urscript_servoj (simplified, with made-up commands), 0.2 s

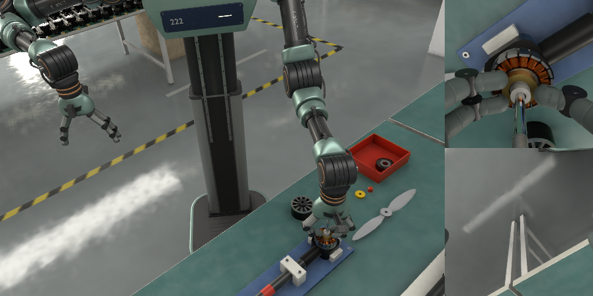R joints -19 80 136 69 -83 -45, 322 -352 294, 0 0 -100, 0 100 0, 126, tips 0 -75 146, 12 74 147, -12 74 147. L joints 28 4 55 3 -84 87, 561 271 73, 0 0 -100, -1 -100 0, 20, tips 0 21 130, 12 -17 131, -12 -16 132. Torso joints 889. Base. Camera 1121 47 868, -77 -3 -64, 4 99 -10
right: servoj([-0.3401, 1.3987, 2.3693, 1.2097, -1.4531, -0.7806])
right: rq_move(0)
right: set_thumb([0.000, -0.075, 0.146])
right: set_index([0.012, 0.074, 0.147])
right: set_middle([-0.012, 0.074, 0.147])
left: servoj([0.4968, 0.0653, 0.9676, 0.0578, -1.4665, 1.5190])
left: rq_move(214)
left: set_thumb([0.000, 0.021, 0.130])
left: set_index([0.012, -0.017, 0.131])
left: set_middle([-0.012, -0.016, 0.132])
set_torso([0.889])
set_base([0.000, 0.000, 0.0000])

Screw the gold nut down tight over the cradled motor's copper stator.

right: servoj([-0.3417, 1.4019, 2.3695, 1.2106, -1.4500, -0.7794])
left: servoj([0.4977, 0.0629, 0.9667, 0.0542, -1.4673, 1.3198])
left: rq_move(244)
left: set_thumb([0.000, 0.007, 0.122])
left: set_index([0.012, -0.003, 0.124])
left: set_middle([-0.012, -0.003, 0.124])
set_base([0.000, 0.000, -0.0004])
